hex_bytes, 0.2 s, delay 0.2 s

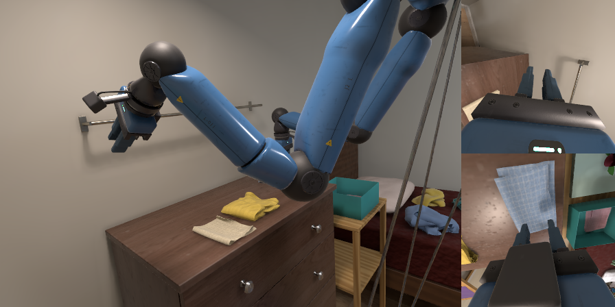R 218 285 1153, 3 100 7, 67 -7 73, 39. L -251 51 559, -66 58 49, -31 -79 52, 22. Base. Camera 558, -2 18 98, 100 10 0

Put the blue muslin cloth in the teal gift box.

8827118597FB7D27E894B800800800800800800C3F800800800
